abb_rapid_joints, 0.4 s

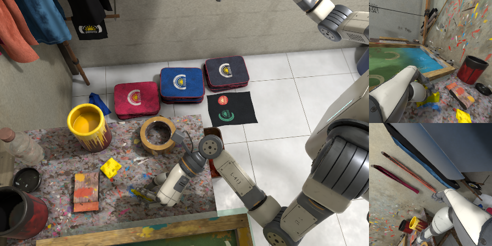R joints 34 29 -11 81 -83 57 -147, 555 -103 1048, -4 100 -9, 99 3 -12, 96, tips 15 -12 123, 21 106 124, 4 106 125, -13 107 122, -28 104 102. L joints -12 16 -5 115 -51 -93 138, 361 391 847, 64 46 -62, 50 -86 -12, 0, tips 7 -47 123, 22 -42 123, 5 -58 129, -10 -43 55, -22 -42 50. Torso joints 575. Camera 208 472 1658, 21 -35 -91, -79 -61 5
T_ROB_R: MoveAbsJ [33.6,29.2,-10.7,81.0,-82.7,56.9,-146.7], vmax, fine, tool0;
T_ROB_R: g_MoveTo 96.0;
T_ROB_R: Set_thumb [14.9,-12.0,123.1];
T_ROB_R: Set_index [21.1,105.6,124.2];
T_ROB_R: Set_middle [3.9,106.3,125.3];
T_ROB_R: Set_ring [-12.5,106.7,121.6];
T_ROB_R: Set_little [-28.1,104.3,102.2];
T_ROB_L: MoveAbsJ [-12.1,15.5,-5.5,114.7,-50.9,-92.7,138.3], vmax, fine, tool0;
T_ROB_L: g_MoveTo 0.0;
T_ROB_L: Set_thumb [7.0,-46.5,122.7];
T_ROB_L: Set_index [22.0,-41.8,122.5];
T_ROB_L: Set_middle [5.4,-58.0,129.3];
T_ROB_L: Set_ring [-10.2,-43.0,55.3];
T_ROB_L: Set_little [-21.8,-41.9,50.3];
Set_torso [574.5];

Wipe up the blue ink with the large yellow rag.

T_ROB_L: Set_thumb [16.1,-61.2,117.5];
T_ROB_L: Set_index [20.8,-38.8,121.6];
T_ROB_L: Set_middle [5.0,-40.5,120.9];
T_ROB_L: Set_ring [-10.3,-43.1,55.1];
T_ROB_L: Set_little [-21.5,-42.6,50.3];
